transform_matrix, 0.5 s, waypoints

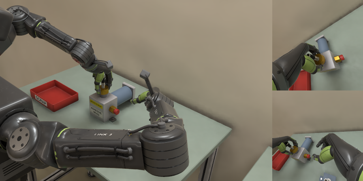R 493 -162 170, -1 82 -57, 100 1 0, 17, tips 15 24 124, 15 69 125, 6 44 74, -10 40 66, -21 39 60. L 497 26 129, -1 2 -100, -98 -20 0, 36, tips 15 -21 124, 24 -73 125, 6 -72 125, -10 -43 56, -22 -42 51. Base. Camera -223 -738 755, 66 54 -51, 65 -76 5
right matrix: -0.005 1.000 -0.007 0.493 0.567 0.009 0.823 -0.162 0.823 0.000 -0.568 0.170; gripper: 0.017; thumb: 0.015 0.024 0.124; index: 0.015 0.069 0.125; middle: 0.006 0.044 0.074; ring: -0.010 0.040 0.066; little: -0.021 0.039 0.060
left matrix: 0.199 -0.980 -0.006 0.497 -0.980 -0.199 0.017 0.026 -0.018 0.002 -1.000 0.129; gripper: 0.036; thumb: 0.015 -0.021 0.124; index: 0.024 -0.073 0.125; middle: 0.006 -0.072 0.125; ring: -0.010 -0.043 0.056; little: -0.022 -0.042 0.051
base: 0.000 0.000 0.000

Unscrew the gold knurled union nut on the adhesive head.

right matrix: -0.004 1.000 -0.008 0.493 0.568 0.009 0.823 -0.162 0.823 -0.001 -0.568 0.169; thumb: 0.015 0.025 0.124; middle: 0.006 0.043 0.074
left matrix: 0.975 -0.220 -0.012 0.497 -0.220 -0.975 0.006 0.025 -0.013 -0.004 -1.000 0.130; gripper: 0.021; thumb: 0.018 -0.045 0.118; index: 0.022 -0.062 0.123; middle: 0.006 -0.061 0.121; little: -0.021 -0.041 0.052
